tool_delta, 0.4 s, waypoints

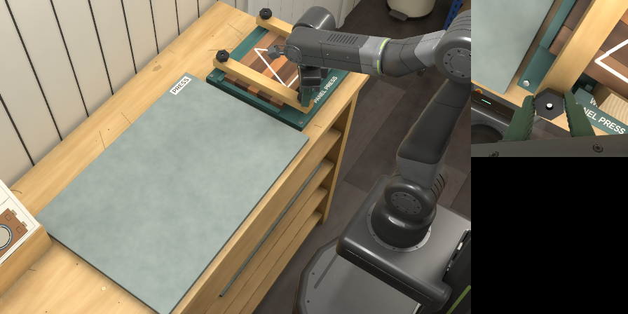R 174 1091 986, 0 100 0, -1 0 100, 35. Base. Camera 1175, 0 81 59, 100 0 0

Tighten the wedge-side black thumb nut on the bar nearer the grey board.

R500500500501499601489 B500500500
